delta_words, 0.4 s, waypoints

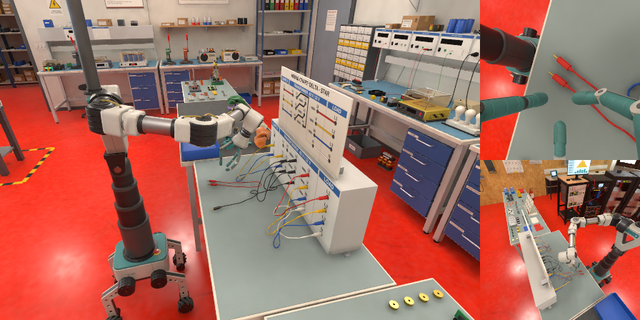R -83 693 1218, -49 87 3, 87 49 -4, 34, tips 0 -23 199, 20 11 200, -20 12 199. Base. Camera 1619, -1 48 88, 100 1 0

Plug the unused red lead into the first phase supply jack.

R left 6 down 7 away 1 tipnear 1 cw 1 tipleft 1 close 1i500500500m500500500 B500500500
